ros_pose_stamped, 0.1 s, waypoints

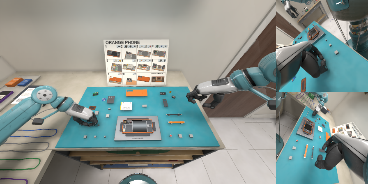R 400 -246 151, 0 0 -100, 42 91 0, 13, tips 17 27 106, 17 67 108, 6 43 74. L 378 239 13, -9 0 -100, -1 100 0, 0, tips 18 -35 106, 19 -54 108, 7 -43 71. Base. Head 0 46. Camera 168 0 466, 70 0 -72, 0 -100 0
right_pose: {position: {x: 0.4003, y: -0.2463, z: 0.1512}, orientation: {x: 0.216, y: 0.976, z: -0.001, w: 0.001}}
right_gripper: {position: 0.0133}
right_thumb: {thumb_x: 0.0171, thumb_y: 0.0269, thumb_z: 0.1064}
right_index: {index_x: 0.0174, index_y: 0.0669, index_z: 0.1076}
right_middle: {middle_x: 0.0061, middle_y: 0.0435, middle_z: 0.0741}
left_pose: {position: {x: 0.3784, y: 0.2387, z: 0.0129}, orientation: {x: 0.007, y: -0.999, z: 0.002, w: 0.043}}
left_gripper: {position: 0.0000}
left_thumb: {thumb_x: 0.0179, thumb_y: -0.0354, thumb_z: 0.1061}
left_index: {index_x: 0.0194, index_y: -0.0543, index_z: 0.1075}
left_middle: {middle_x: 0.0068, middle_y: -0.0434, middle_z: 0.0706}
base: {forward: 0.0000, left: 0.0000, turn_left: 0.000}
head: {pan: 0.000, tilt: 0.800}

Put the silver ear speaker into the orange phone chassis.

right_pose: {position: {x: 0.4003, y: -0.2463, z: 0.1512}, orientation: {x: 0.212, y: 0.977, z: 0.005, w: 0.005}}
right_gripper: {position: 0.0135}
right_thumb: {thumb_x: 0.0168, thumb_y: 0.0267, thumb_z: 0.1064}
right_index: {index_x: 0.0167, index_y: 0.0670, index_z: 0.1078}
right_middle: {middle_x: 0.0061, middle_y: 0.0435, middle_z: 0.0739}
left_pose: {position: {x: 0.3784, y: 0.2387, z: 0.0139}, orientation: {x: 0.007, y: -0.999, z: 0.002, w: 0.043}}
left_thumb: {thumb_x: 0.0183, thumb_y: -0.0382, thumb_z: 0.1052}
left_index: {index_x: 0.0198, index_y: -0.0516, index_z: 0.1063}
left_middle: {middle_x: 0.0068, middle_y: -0.0434, middle_z: 0.0676}
base: {forward: 0.0003, left: 0.0004, turn_left: 0.000}
